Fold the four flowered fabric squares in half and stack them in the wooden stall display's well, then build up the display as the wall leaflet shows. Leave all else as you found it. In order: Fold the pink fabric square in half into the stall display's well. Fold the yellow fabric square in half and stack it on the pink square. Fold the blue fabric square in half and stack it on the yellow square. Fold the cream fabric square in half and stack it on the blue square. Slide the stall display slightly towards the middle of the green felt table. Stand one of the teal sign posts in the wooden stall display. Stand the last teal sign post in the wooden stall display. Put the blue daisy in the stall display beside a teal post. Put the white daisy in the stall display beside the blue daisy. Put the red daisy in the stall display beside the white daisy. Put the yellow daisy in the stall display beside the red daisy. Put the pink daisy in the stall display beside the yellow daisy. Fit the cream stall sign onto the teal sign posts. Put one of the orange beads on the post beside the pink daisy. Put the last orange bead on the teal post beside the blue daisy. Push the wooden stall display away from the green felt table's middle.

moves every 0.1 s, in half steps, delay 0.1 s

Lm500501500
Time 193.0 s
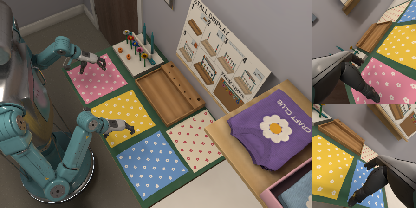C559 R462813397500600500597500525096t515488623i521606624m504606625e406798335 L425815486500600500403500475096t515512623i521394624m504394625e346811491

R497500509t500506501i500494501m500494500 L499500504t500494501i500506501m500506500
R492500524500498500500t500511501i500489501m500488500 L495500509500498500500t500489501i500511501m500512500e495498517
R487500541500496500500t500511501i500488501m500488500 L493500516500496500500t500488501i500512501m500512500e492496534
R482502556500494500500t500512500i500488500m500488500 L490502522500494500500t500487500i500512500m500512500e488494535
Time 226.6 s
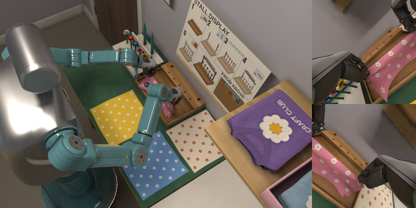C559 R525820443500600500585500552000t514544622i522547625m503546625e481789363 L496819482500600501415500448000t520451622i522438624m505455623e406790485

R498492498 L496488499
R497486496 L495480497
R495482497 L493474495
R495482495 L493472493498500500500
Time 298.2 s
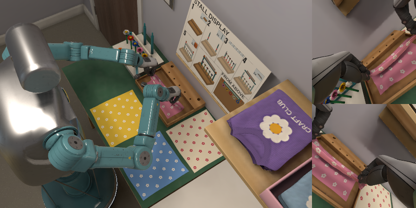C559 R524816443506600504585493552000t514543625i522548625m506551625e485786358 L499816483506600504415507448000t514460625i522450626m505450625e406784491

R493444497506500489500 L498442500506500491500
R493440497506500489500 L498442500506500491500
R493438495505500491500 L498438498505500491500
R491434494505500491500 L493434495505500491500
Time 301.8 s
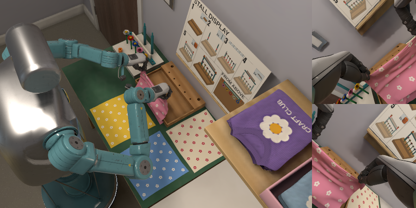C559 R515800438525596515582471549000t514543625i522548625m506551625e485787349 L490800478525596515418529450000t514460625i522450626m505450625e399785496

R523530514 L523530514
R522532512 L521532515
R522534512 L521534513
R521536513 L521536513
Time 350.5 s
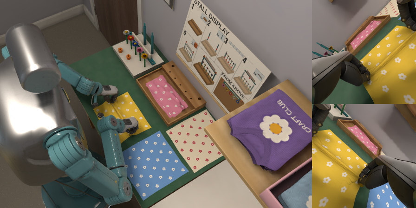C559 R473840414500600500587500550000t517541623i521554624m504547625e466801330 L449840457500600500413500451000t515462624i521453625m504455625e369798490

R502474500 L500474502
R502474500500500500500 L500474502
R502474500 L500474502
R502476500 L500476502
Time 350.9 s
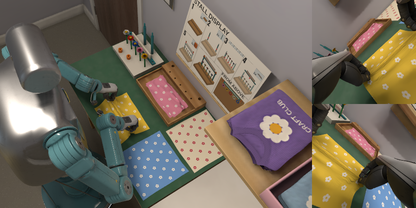C559 R473834414501600500587500549000t517541623i521554624m504547625e467801331 L449835457500600500413500451000t515462624i521453625m504455625e370798491

R502478500 L500478502
R502480500 L500482502
R502484500 L500484502
R502488500 L500486502
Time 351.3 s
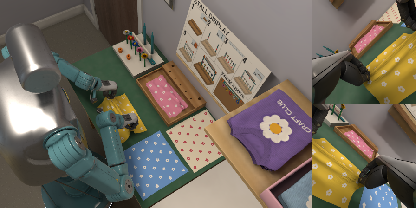C559 R474830414501600500587499549000t517541623i521554624m504547625e467801332 L449831457500600500413500451000t515462624i521453625m504455625e372797491

R500490500 L500490502
R500492500e509496503 L500494502
hold
hold
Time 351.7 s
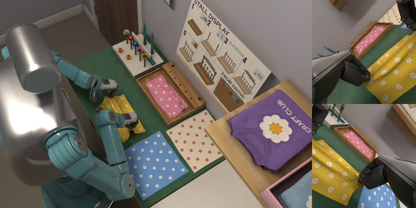C559 R474828414501600500587499549000t517541623i521554624m504547625e468800333 L449829457500600500413500450000t515462624i521453625m504455625e373797491

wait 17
R502496500 L500494500
R502490500500498500500 L500488500
R502484502 L502482502502498500500e513496504
R502480502500498500500 L504478501
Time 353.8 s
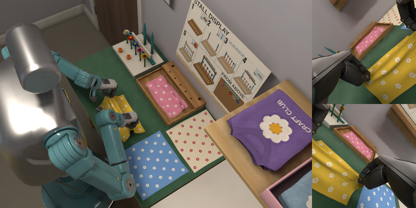C559 R474827414501600500587500550000t517541623i521554624m504547625e469800334 L449827457500600500413500450000t515462624i521453625m504455625e373797491

R507474505500498500500 L504472501500498500500
R511470506500496502500 L506470501500498500500
R516468509 L513468504500498500500
R520468511500498500500 L519466507500498500500
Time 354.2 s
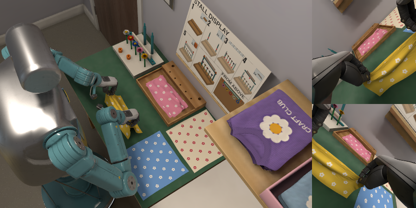C559 R475822415500600500586500551000t517541623i521554624m504547625e471799336 L450822458500600501414500449000t515462624i521453625m504455625e377797492

R527470515 L528468511
R534474518 L535474516
R538482520 L540482519
R540488519 L540490521
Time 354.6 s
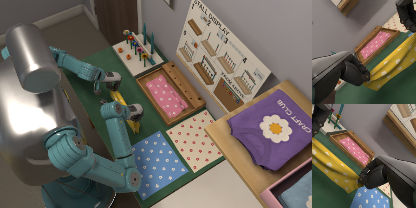C559 R481816418500600500585500552000t517541623i521554624m504547625e475797340 L456815460500600501414500448000t515462624i521453624m504455625e383795492

R540496519 L540496519
R540500521e518486509 L540498519e523488506
R542504521 L540502519
R542504521 L540504521
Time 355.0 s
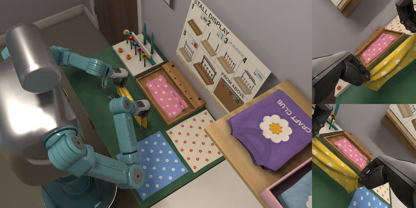C559 R489814422500600500585500552000t517541623i521554624m504547625e478794343 L464814464500600501415500448000t515462624i521453624m504455625e389793492

R540504519 L540504521
R540504519 L542504521
R540506521 L540506521
R540508521 L538508522
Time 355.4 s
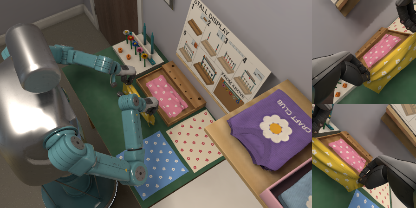C559 R498815427500600500585500552000t517541623i521554624m504547625e481792345 L473815468500600501414500448000t515462624i521453624m504455625e393792492

R538508522 L538510522
R538508522 L540508521
R538506522 L539508524
R539506524 L539506524
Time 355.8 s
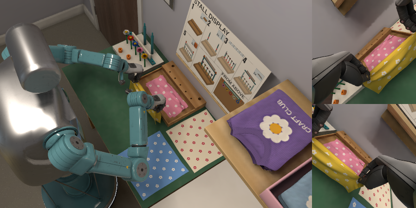C559 R506817431500600500585500552000t517541623i521554624m504547625e482791349 L481817473500600501414500448000t515462624i521453624m504455625e397790492

R539504524 L539504524
R539504524 L539504524
R539506524 L539506524e523484502
R539508524 L538508522
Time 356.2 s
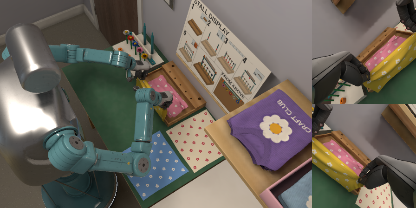C559 R514818436500600500585500552000t517541623i521554624m504547625e484789353 L489818478500600501415500448000t515462624i521453624m504455625e402788491

R538510522 L537508524
R536510522e510484521 L537510524
R536512522 L536512522
R536516522 L536516522
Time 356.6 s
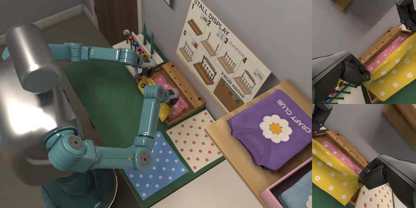C559 R523820441500600500585500552000t517541623i521554624m504547625e485786358 L497820483500600501414500448000t515462624i521453624m504455625e407785490

R534518520 L534518520
R530520519 L530520519
R525518516 L525518516
R522518512 L521518513
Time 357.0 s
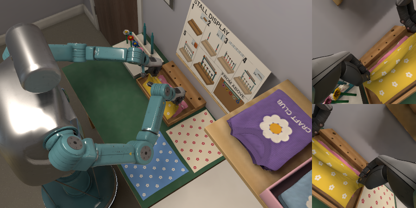C559 R530824446500600500585500552000t517541623i521554624m504547625e486783364 L505824487500600500414500448000t515462624i521453624m504455625e412783488

R516520509 L516520509
R514520508 L514520508
R511516506 L512516508
R509514506 L509514506
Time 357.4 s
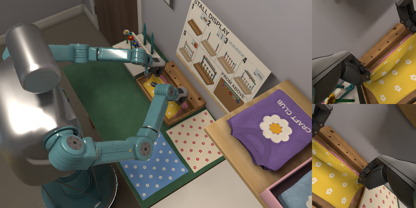C559 R534828448500600500585500552000t517541623i521554624m504547625e486782367 L508828490500600500414500448000t515462624i521453624m504455625e415782486

R507510505 L507510503
R505508503 L504508501
L502504502
hold
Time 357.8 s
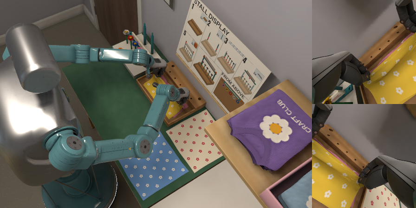C559 R535830449500600500585500552000t517541623i521554624m504547625e485782369 L510830491500600501414500448000t515462624i521453624m504455625e416782485

hold
hold
hold
hold
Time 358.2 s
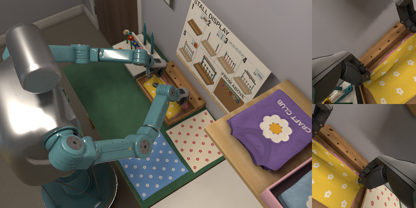C559 R535831449500600500585500552000t517541623i521554624m504547625e485782369 L510830491500600501414500448000t515462624i521453624m504455625e416782485

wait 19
R502502502 L502502502
R504506501 L504506501
R507510503 L507510503
R507514503 L507514503
R509516505 L507516505
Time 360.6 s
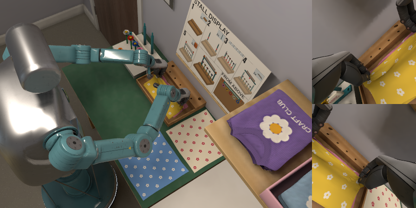C559 R536832449500600500585500552000t517541623i521554624m504547625e485782370 L511832491500600501414500448000t515462624i521453624m504455625e417782484

R511516504 L509518505498500500500
R511516504 L509516505
R509514505 L509514505
R507512503 L509512505
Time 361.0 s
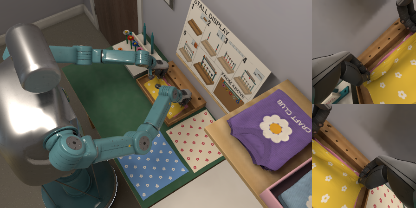C559 R538836450500600500585500552000t517541623i521554624m504547625e484781372 L513835492500600500414500448000t515462624i521453624m504455625e419781482

R507510503 L507510503
R506508501 L505508503
R504506501 L503506504
hold
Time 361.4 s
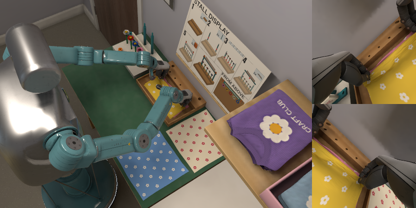C559 R539837451500600500585500552000t517541623i521554624m504547625e484780374 L514837493500600500414500448000t515462624i521453624m504455625e420780481

hold
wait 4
Rt503527487i499484493m501491494 L500500498t504470486i497519490m502508495
R498498498t501512495i500495498m500502498 Lt502486494i499504497m501496498
Rt499493501i501507501m500511499 L498500498t500504500i500487501m500486501
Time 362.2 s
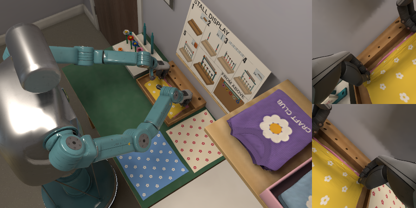C559 R539838451500600500585500552000t516541623i519555624m505547625e484780374 L514838493500600500414500448000t515462624i521453625m503455625e420780481

R498498498t499486501i502511501m499517500 L497498496t500511501i500482502m500483501
R498496498t498483502i501512501m500517500 L498498498t500514501i500481500m501483500
Rt499489501i500507501m500511501 L498496498t500510501i500489500m501490500
R500496498t500496500m500504500 Lt500503500i500497499
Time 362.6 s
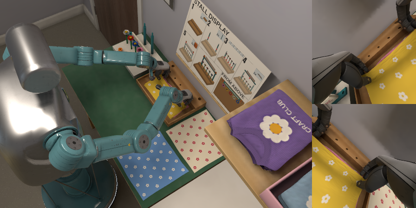C559 R539837451500600500585500552018t515531624i521564625m504563625e484781373 L514837492500600500414500448018t515470624i521437626m503438625e420780481

Ri500499500 L500496500i500501500
R500496500t500501500i500499500 L500496500
L500496500
hold
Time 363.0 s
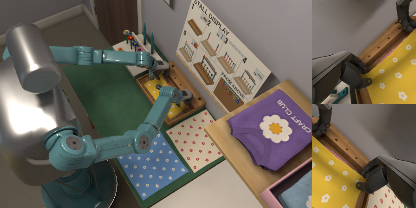C559 R539836450500600500585500552025t515527624i521566625m504567625e484781373 L513836492500600500414500448024t515473624i521434625m504433625e420781481

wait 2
R500494500t500496500i500503500m500503500 L500494500t500504500i500496500m500496500
R500486500t500491500i500509500m500508500 L500486500502500500500t500508500i500491500m500492500
R498478498i500508500 L498478498i500492500
R495474497 L495474497
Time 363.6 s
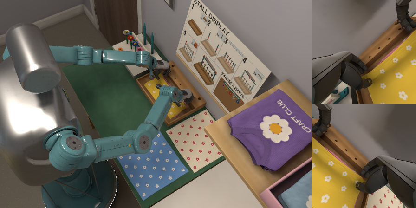C559 R539835450500600500585500552031t515524624i521569625m504570625e485780373 L513835492500600500414500448031t515476624i521430625m504430625e419780482

R491466495 L491466495
R488460492 L487460494
R484460489 L482460491
R479464485 L479464487e485498521
